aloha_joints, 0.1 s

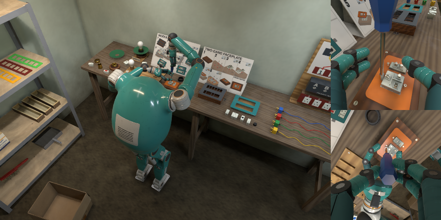R joints 112 23 -62 69 92 -103 -153, 499 66 1041, 0 1 -100, -72 -69 -1, 15, tips 0 -15 145, 12 17 146, -12 16 146. L joints 31 38 -13 113 82 -52 51, 491 68 914, 37 -87 -33, -92 -39 -1, 50, tips 0 34 145, 12 -33 147, -12 -33 147. Torso joints 450. Base. Camera -874 -666 2171, 59 34 -73, 50 -87 0
[0.544, 0.659, -0.232, 1.966, 1.432, -0.911, 0.895, 0.39, 0.000, 0.034, 0.145, 0.012, -0.033, 0.147, -0.012, -0.033, 0.147, 1.955, 0.396, -1.088, 1.203, 1.602, -1.792, -2.669, 0.12, 0.000, -0.015, 0.145, 0.012, 0.017, 0.146, -0.012, 0.016, 0.146, 0.450, 0.000, 0.000, 0.000]

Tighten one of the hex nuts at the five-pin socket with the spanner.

[0.544, 0.659, -0.232, 1.966, 1.432, -0.911, 0.896, 0.40, 0.000, 0.034, 0.145, 0.012, -0.034, 0.147, -0.012, -0.033, 0.147, 1.957, 0.396, -1.086, 1.202, 1.603, -1.794, -2.668, 0.00, 0.000, -0.007, 0.142, 0.012, 0.008, 0.143, -0.012, 0.011, 0.145, 0.450, 0.000, 0.000, 0.000]
